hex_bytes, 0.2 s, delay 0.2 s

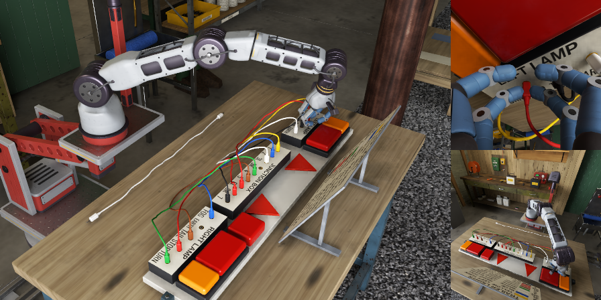R 306 887 1372, -13 96 25, -90 0 -43, 20, tips 18 -18 131, 18 18 131, -18 11 143, -18 -11 142. Base. Camera 1807, 1 60 80, 100 -1 0

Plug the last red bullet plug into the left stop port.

800800800800800800D8D8008008008008008008008ED82280072481D800800800
